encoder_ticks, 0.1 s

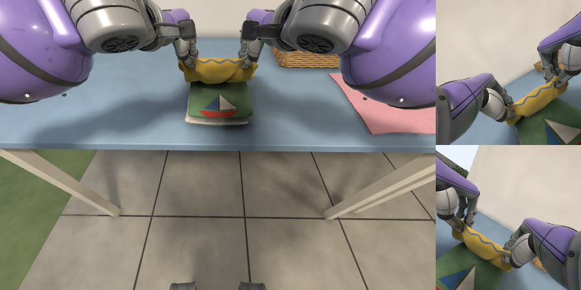R joints 117 43 -67 121 37 -77 70, 600 -62 147, 40 18 -90, 90 10 42, 1, tips 16 34 125, 22 50 126, 2 50 124, -13 47 121. L joints 121 43 -72 121 38 -75 73, 599 60 147, 40 -18 -90, -90 9 -42, 2, tips 16 -35 125, 22 -52 126, 5 -53 126, -13 -48 122. Torso joints 251. Base. Head 0 52. Camera 206 0 326, 62 0 -79, 0 -100 0
3377,2533,1288,3430,2470,1172,2844,1,16,34,125,22,50,126,2,50,124,-13,47,121,3429,2542,1228,3427,2483,1193,2882,2,16,-35,125,22,-52,126,5,-53,126,-13,-48,122,251,0,0,2048,2047,2639

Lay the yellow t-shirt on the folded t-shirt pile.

3361,2544,1286,3469,2448,1159,2865,0,20,71,107,19,27,114,4,41,120,-13,47,121,3414,2553,1226,3466,2462,1179,2902,0,19,-73,107,18,-28,114,5,-42,120,-12,-47,122,251,0,0,2048,2047,2640
